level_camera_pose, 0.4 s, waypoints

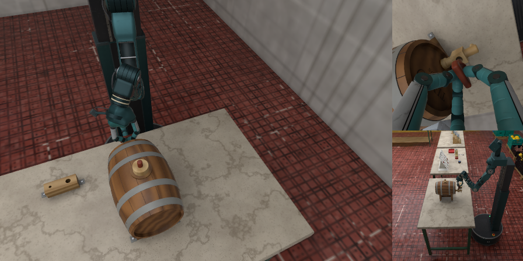R -205 790 613, 8 99 -10, 57 4 82, 6, tips 0 -7 150, 17 10 152, -6 4 149. Base. Camera 1015, 4 76 64, 100 -6 0
R449697403508599490557504582006t500500500i500500500m500500500 B500500500

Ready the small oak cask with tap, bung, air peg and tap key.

R449700403508599490558504581000t500510494i478488487m514492490
